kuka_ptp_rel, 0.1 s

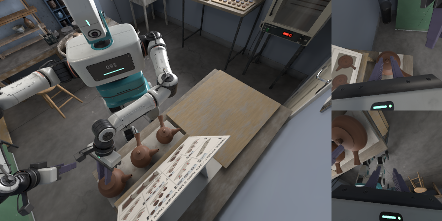R joints 116 43 -125 70 -52 102 37, 450 -327 197, -41 13 -90, -30 -96 -1, 45. L joints 89 -5 -83 66 -103 66 18, 559 -185 181, 31 -41 -86, -80 -60 0, 27. Torso joints 369. Base. Camera 766 72 836, -53 13 -84, 37 93 -9

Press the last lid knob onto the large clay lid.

R: PTP_REL {A1 0.02, A2 -0.03, A3 0.01, A4 0.03, A5 0.01, A6 0.00, A7 0.06}
L: PTP_REL {A1 1.43, A2 1.60, A3 1.03, A4 2.17, A5 1.01, A6 1.55, A7 0.51}
L: GRIP(66.7)
